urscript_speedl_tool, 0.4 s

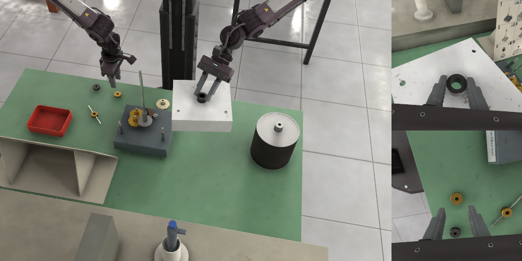R -273 1173 1114, 0 100 0, -26 0 -97, 38. L 61 999 894, -43 64 -64, -83 0 56, 33. Base. Camera 2025, 3 80 60, 100 -4 0

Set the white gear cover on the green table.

speedl(in_tool([0.000, 0.000, 0.000, 0.00, 0.00, 0.00]), a=5) # right
rq_move(167) # right
speedl(in_tool([-0.194, -0.069, 0.117, 0.10, 0.01, -0.08]), a=5) # left
rq_move(255) # left
set_base([0.000, 0.000, 0.000])
